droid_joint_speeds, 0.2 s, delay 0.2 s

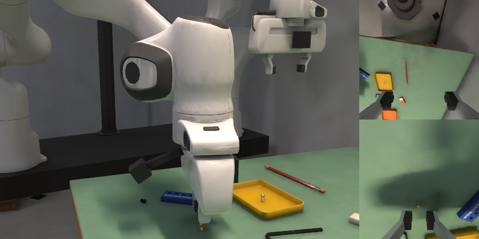R joints 4 47 16 86 -15 50 -44, 742 -153 36, 0 0 -100, -94 35 0, 22. L joints 16 -3 2 130 0 54 18, 543 197 225, 0 0 -100, 0 100 0, 80. Camera 1219 -450 294, -86 47 -21, 48 88 0

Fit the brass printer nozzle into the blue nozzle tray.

[0.00, 0.05, -0.01, 0.00, 0.00, -0.07, 0.03, 0.73, 0.00, 0.00, 0.00, 0.00, 0.00, 0.00, 0.00, 0.00]
